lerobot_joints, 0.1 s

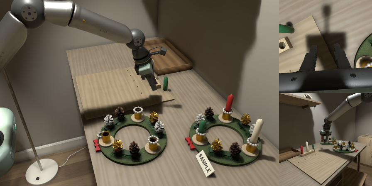R joints -14 42 -14 78 5 42 24, 725 44 1001, 34 -7 -94, -36 -93 -6, 33. Torso joints 539. Camera 387 -767 1572, 26 78 -57, 94 -33 -1
{"j1.pos": -14.4, "j2.pos": 41.9, "j3.pos": -14.2, "j4.pos": 77.6, "j5.pos": 5.2, "j6.pos": 42.1, "j7.pos": 23.9, "grip.pos": 30, "t1.pos": 538.7}

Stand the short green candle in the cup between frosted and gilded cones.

{"j1.pos": -18.7, "j2.pos": 44.9, "j3.pos": -14.9, "j4.pos": 74.2, "j5.pos": 2.7, "j6.pos": 39.3, "j7.pos": 25.4, "grip.pos": 30, "t1.pos": 538.7}
